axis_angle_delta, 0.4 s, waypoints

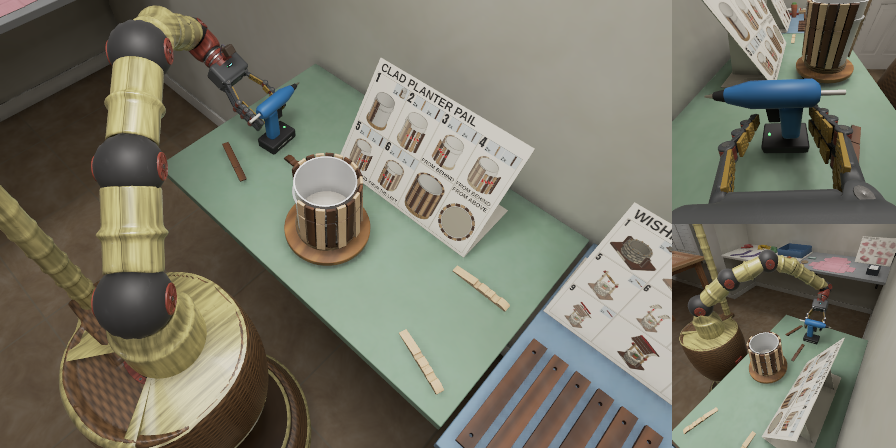R 589 319 98, 11 -86 -49, -99 -12 0, 80. Base. Camera 23 -472 1001, 40 38 -83, 69 -72 0

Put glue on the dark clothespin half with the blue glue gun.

position: 0.3 -2.2 -1.4; rotation: 0.92 0.35 -0.16 0.2
base: 0.0 0.0 0.0
